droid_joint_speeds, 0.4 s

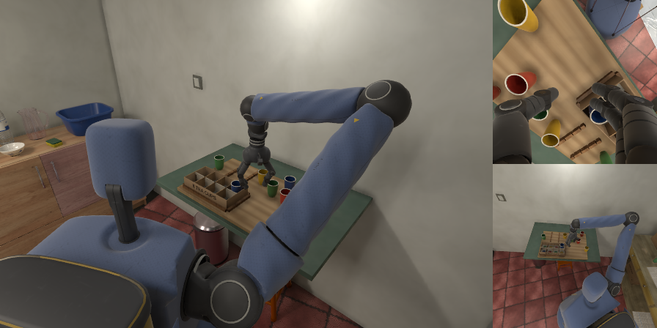R joints 142 33 -124 117 -68 35 60, 650 -165 148, 1 1 -100, -31 95 0, 57, tips 0 -41 177, 15 39 178, -15 39 178. Torso joints 523. Camera -330 -344 803, 85 19 -49, 23 -97 2

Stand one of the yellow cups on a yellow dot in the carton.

[0.21, 0.40, -0.15, 0.29, -0.14, -0.05, -0.19, 0.62, 0.000, 0.000, 0.000, 0.000, 0.000, 0.000, 0.000, 0.000, 0.000, 0.001]
